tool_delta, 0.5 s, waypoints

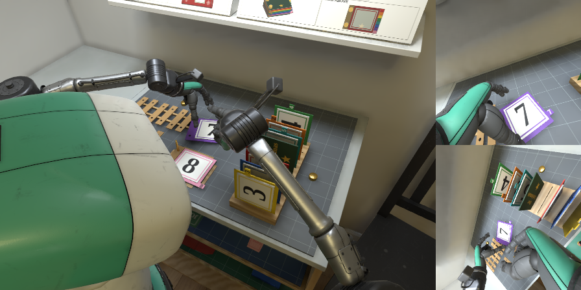R -29 436 538, -59 14 80, 47 86 19, 7, tips 15 31 125, 15 64 126, 6 44 75, -10 40 66, -22 39 60. L -80 572 712, 26 96 -12, -32 -3 -95, 96, tips 15 12 123, 24 -106 124, 6 -106 126, -10 -40 69, -21 -38 62. Base. Camera 667, -4 71 70, 100 6 0

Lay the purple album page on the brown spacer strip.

R500500500500500500540t500470500i500530500m500500500r500500500l501500499 L500500500500500500461t500473501i500522501m500523499r500500497l500499498 B500500500
